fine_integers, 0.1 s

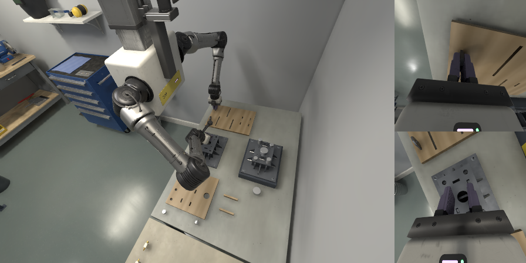R 242 26 126, 18 66 -73, 96 -28 -2, 29. L 158 393 27, 0 0 -100, 100 -1 0, 7. Base. Camera 556 -600 1022, -34 55 -76, 91 38 -13
24189,2583,12609,-20615,-15276,-7953,2851,15816,39280,2704,22270,22138,60,694,0,0,0

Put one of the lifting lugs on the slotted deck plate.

24193,2580,12606,-20611,-15276,-7959,3842,15815,39281,2706,22270,22138,61,0,0,0,0
